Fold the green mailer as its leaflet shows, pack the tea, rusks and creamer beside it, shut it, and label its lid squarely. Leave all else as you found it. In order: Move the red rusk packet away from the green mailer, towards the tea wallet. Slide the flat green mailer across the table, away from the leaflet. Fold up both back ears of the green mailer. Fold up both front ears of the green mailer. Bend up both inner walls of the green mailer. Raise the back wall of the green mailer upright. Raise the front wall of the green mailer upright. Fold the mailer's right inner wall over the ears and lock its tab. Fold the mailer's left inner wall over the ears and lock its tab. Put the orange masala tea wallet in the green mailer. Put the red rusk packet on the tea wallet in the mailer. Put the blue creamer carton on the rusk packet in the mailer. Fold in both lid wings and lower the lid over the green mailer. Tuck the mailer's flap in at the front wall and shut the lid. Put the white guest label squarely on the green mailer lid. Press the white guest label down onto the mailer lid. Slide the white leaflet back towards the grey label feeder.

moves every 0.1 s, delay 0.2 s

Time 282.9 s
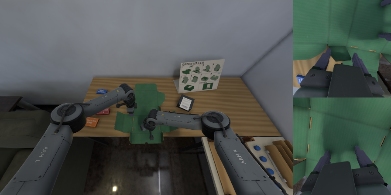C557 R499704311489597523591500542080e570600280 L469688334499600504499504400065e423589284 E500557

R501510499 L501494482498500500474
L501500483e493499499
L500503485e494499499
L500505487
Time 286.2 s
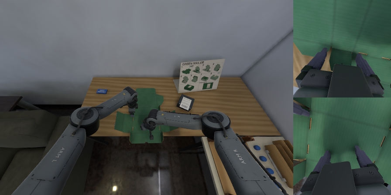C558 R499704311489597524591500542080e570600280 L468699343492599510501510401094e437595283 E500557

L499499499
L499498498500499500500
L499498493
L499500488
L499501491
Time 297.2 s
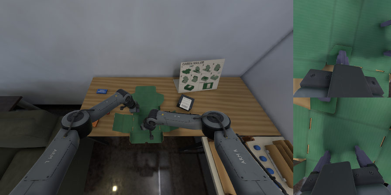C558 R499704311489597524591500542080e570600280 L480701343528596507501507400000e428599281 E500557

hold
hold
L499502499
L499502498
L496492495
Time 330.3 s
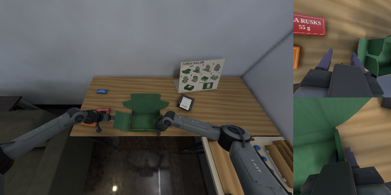C558 R527701324507587549600494495029e591610269 L430688323536588531593467486060e368594245 E500557

L538485500501504491500e505500508
L541491502503502493500e509505511
L544498503504502494500
L548505503505502496500
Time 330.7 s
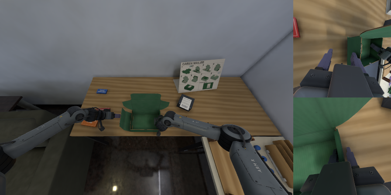C558 R527701324507587549600494495029e591610269 L447680324554579529584451479060e371595248 E500557

L547509503506500499497
L537512503506497506500
L525515503505494512500
L515515501504492515497
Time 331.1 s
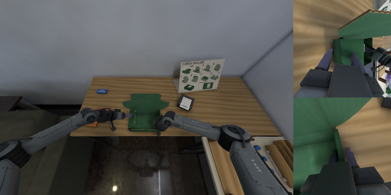C558 R527701324507587549600494495029e591610269 L467682325557575535582449475060e378603253 E500557

L509514499504492516488e520506516
L504513499503491517500
L503513498502491517489
L501516497501491516500
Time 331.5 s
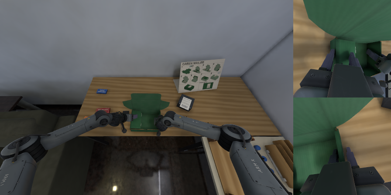C558 R527701324507587549600494495029e591610269 L473688326534582545594471482046e387606260 E500557

L502518495500492514490
L499518495499494511490
L498516495499495507494
L493512497499497504500
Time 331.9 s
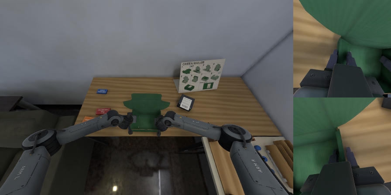C558 R527701324507587549600495496030e591610269 L472692326507586550600495495028e398610265 E500557

L492510498499499502490
L491509498499500501490
L491509498499500502490
L492509498499500503490
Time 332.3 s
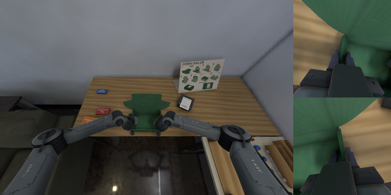C558 R527701324507587549600494495029e591610269 L471694326503586551600498498022e398611265 E500557

L492509498499499504490
L492509498499499504490
hold
hold
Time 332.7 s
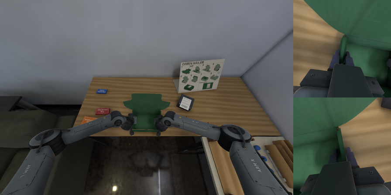C558 R527701324507587549600494495029e591610269 L471694326504586551600496498020e397611264 E500557

hold
L494507498499499505510
L495505498499499505508
L496506498
L496507498499500504500e507499505
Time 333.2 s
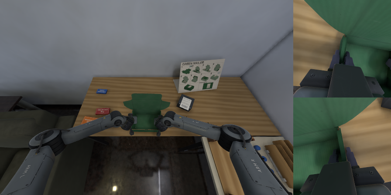C558 R527701324507587549600494495029e591610269 L471694326504586551600496498020e398611264 E500557

L498504500
L498503501
hold
hold
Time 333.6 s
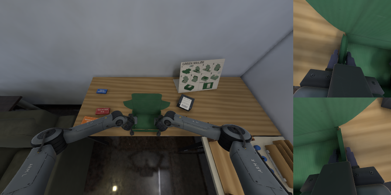C558 R527701324507587549600494495029e591610269 L471696326502587550600499498027e399610266 E500557

hold
L499501500500500501472
hold
hold
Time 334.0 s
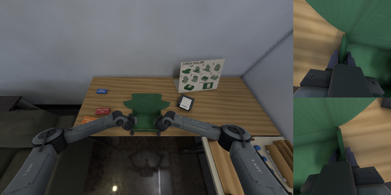C558 R527701324507587549600494495030e591610269 L471696326502587550600499498021e400611266 E500557

hold
hold
hold
L501502499500501501507
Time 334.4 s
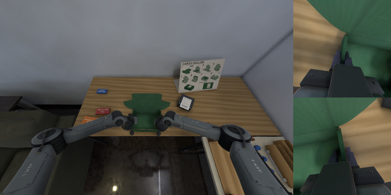C558 R527701324507587549600494495029e591610269 L470696326502587550600499498014e399610266 E500557

L500503499500500502500
L498506499500498506500
L496509499500496509500
L495511499500494512500
L496507500500493513500
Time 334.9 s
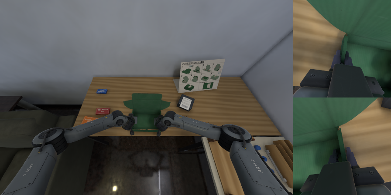C558 R527701324507587549600494495029e591610269 L470696326498587550600503499018e402612266 E500557

L496508499500496508497
L498511499
L498512499
L499509498500499502494
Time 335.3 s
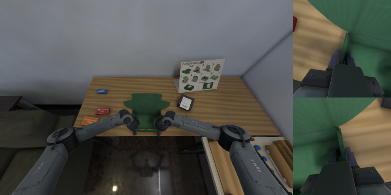C558 R527701324507587549600494495029e591610269 L469699326485585550599515506025e409615267 E500557

L501506498
hold
hold
L501505498500498502508
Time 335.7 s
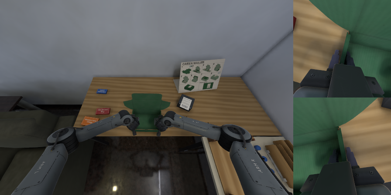C558 R527701324507587549600494495029e591610269 L468700326484586549599515505022e409615267 E500557

hold
hold
L501509498
L501511498501499501510
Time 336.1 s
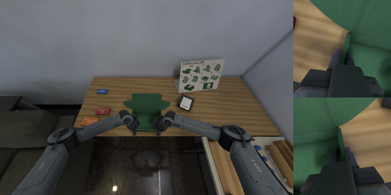C558 R527701324507587549600494495029e591610269 L468700326484586549599515506023e409615267 E500557

L501512498501499502505
L501511498501499501500
L502511498501500499500
L502513499502501498500
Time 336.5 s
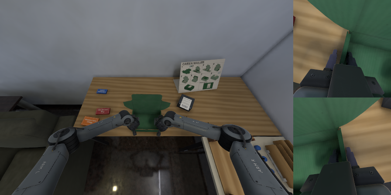C558 R527701324507587549600494496029e591610269 L468701326483586548599516505033e410616267 E500557

hold
hold
hold
hold
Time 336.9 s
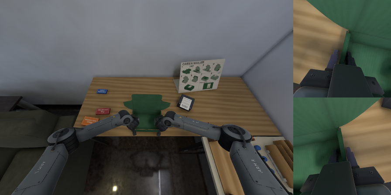C558 R527701324507587549600494496029e591610269 L469702326486587547599513504029e409615267 E500557

hold
L502502500503502495500e488491501
L503493500503505491500
L502492500503504494500
hold
